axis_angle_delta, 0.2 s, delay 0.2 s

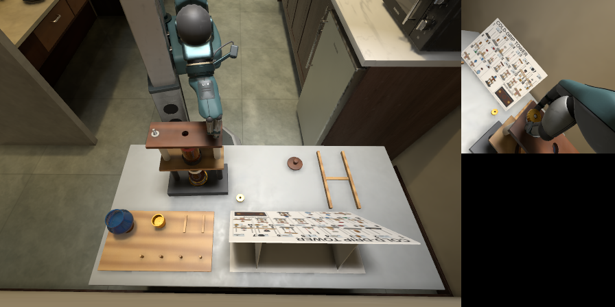R 36 -476 325, 0 0 -100, -8 -100 0, 14, tips 16 26 124, 15 67 125, 7 45 69. Base. Camera -9 -842 787, 12 52 -85, 97 -24 -1

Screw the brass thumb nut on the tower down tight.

position: 0.0 0.0 0.0; rotation: 0.27 0.44 -0.85 0.1; gripper: 1.5; thumb: -1.4 0.1 0.0; index: 1.3 -0.1 -0.1; middle: 0.0 0.0 0.0
